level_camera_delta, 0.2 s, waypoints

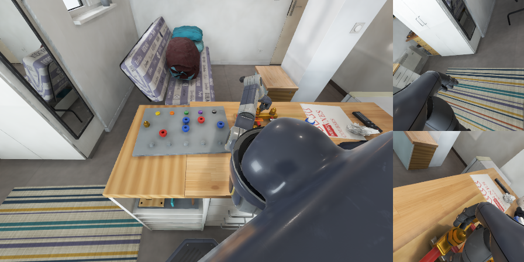R 352 563 672, 0 100 0, 91 0 41, 47, tips 12 12 124, 24 74 126, 6 75 125, -10 40 65, -21 39 59. L -508 485 -36, 0 100 0, 71 0 -71, 96, tips 15 12 123, 21 -106 124, 4 -106 125, -13 -107 122, -28 -104 102. Base. Head -45 48. Camera 1550, 0 74 67, 100 0 0

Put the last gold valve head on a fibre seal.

R500500500500501500493t502507500i500500500m500500500r500500501l500500501 L501500501500500500500 B500500500 E504499
